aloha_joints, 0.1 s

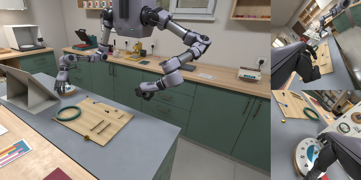R joints 7 10 94 33 -72 -39, 495 -264 914, -1 0 -100, 78 62 -1, 96, tips 15 -22 119, 27 117 117, 5 118 118, -17 113 118, -41 108 99. L joints -17 67 103 120 -53 -78, 379 381 1023, 14 -31 -94, -40 85 -34, 10, tips 15 -29 108, 22 -64 109, 5 -44 74, -11 -40 66, -27 -38 59. Torso joints 775. Base. Camera 976 811 1453, -70 -55 -46, -63 78 2
[-0.302, 1.164, 1.805, 2.099, -0.917, -1.368, 0.10, 0.015, -0.029, 0.108, 0.022, -0.064, 0.109, 0.005, -0.044, 0.074, -0.011, -0.040, 0.066, -0.027, -0.038, 0.059, 0.118, 0.170, 1.645, 0.569, -1.257, -0.681, 1.00, 0.015, -0.022, 0.119, 0.027, 0.117, 0.117, 0.005, 0.118, 0.118, -0.017, 0.113, 0.118, -0.041, 0.108, 0.099, 0.775, 0.000, 0.000, 0.000]

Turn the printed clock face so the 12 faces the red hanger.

[-0.302, 1.164, 1.805, 2.100, -0.916, -1.369, 0.10, 0.015, -0.029, 0.108, 0.022, -0.063, 0.109, 0.005, -0.044, 0.074, -0.011, -0.039, 0.066, -0.027, -0.038, 0.059, 0.051, 0.067, 1.698, 0.255, -1.130, -0.308, 1.00, 0.015, -0.020, 0.119, 0.027, 0.116, 0.118, 0.005, 0.117, 0.118, -0.017, 0.113, 0.118, -0.041, 0.109, 0.099, 0.775, 0.000, 0.000, 0.000]
